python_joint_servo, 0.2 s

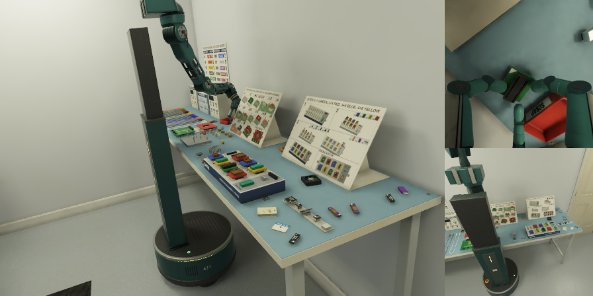R joints -34 24 59 -40 -87 -84, 472 178 25, 0 0 -100, -52 86 0, 45, tips 0 -31 137, 27 15 137, -27 15 136. Torso joints 833. Base. Camera -288 -1643 509, 30 90 -32, 93 -35 -11
arm.servo_j([-0.590, 0.428, 1.025, -0.698, -1.514, -1.459])
arm.gripper.move(0.045)
arm.move_thumb(0.000, -0.031, 0.137)
arm.move_index(0.027, 0.015, 0.137)
arm.move_middle(-0.027, 0.015, 0.136)
torso.move(0.833)
base.move(0.000, 0.000, 0.000)

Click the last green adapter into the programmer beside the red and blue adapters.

arm.servo_j([-0.591, 0.438, 0.969, -0.700, -1.480, -1.427])
arm.move_thumb(0.000, -0.032, 0.137)
arm.move_index(0.027, 0.016, 0.137)
arm.move_middle(-0.027, 0.015, 0.137)
